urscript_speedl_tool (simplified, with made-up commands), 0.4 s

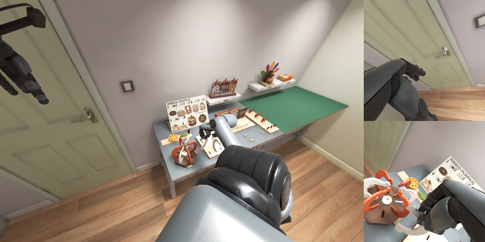R 144 587 528, -1 100 2, -67 -2 74, 0, tips 17 39 123, 24 55 125, 6 54 124, -13 42 57. L -390 153 295, 0 100 0, 81 0 -59, 96, tips 17 13 122, 29 -106 123, 6 -107 125, -18 -107 121. Camera 814, 0 65 76, 100 0 0

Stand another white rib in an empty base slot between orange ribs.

right: speedl(in_tool([0.086, 0.035, 0.019, -0.03, -0.04, 1.23]), a=5)
right: rq_move(255)
right: set_thumb([0.000, 0.000, 0.000])
right: set_index([0.000, 0.000, 0.000])
right: set_middle([0.000, 0.000, 0.000])
right: set_ring([0.000, 0.000, 0.000])
left: speedl(in_tool([0.000, 0.000, 0.000, 0.00, 0.00, 0.00]), a=5)
left: rq_move(0)
left: set_thumb([0.000, 0.000, 0.000])
left: set_index([0.000, 0.000, 0.000])
left: set_middle([0.000, 0.000, 0.000])
left: set_ring([0.000, 0.000, 0.000])
